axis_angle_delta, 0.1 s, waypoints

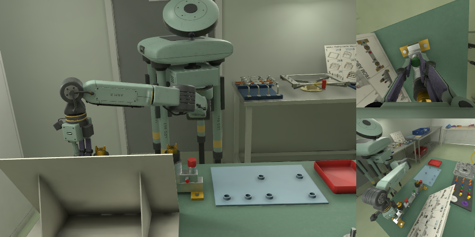R 552 -513 967, 0 0 -100, -82 58 0, 20. Base. Camera 1548 -451 1425, -92 24 -32, 27 96 -5

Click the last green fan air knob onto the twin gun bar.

position: 0.0 0.0 -1.0; rotation: -0.29 -0.81 -0.51 0.1; gripper: 1.0
base: 0.0 0.0 0.0
